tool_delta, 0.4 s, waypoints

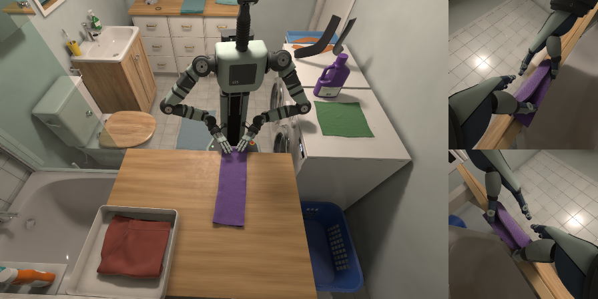R 11 1009 714, 27 80 -54, 36 -61 -71, 74, tips 18 33 104, 21 116 87, 4 124 91, -14 117 86. L 100 1002 720, -31 79 -53, 41 61 68, 79, tips 17 -28 107, 21 -116 87, 3 -124 91, -14 -118 86. Base. Camera 1821, 0 81 58, 100 0 0

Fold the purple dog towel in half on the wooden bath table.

R501512478500500500499t500500500i500501498m500499501r500500500 L503490478500500500501t500500500i500499499m500501500r500501501 B500500500
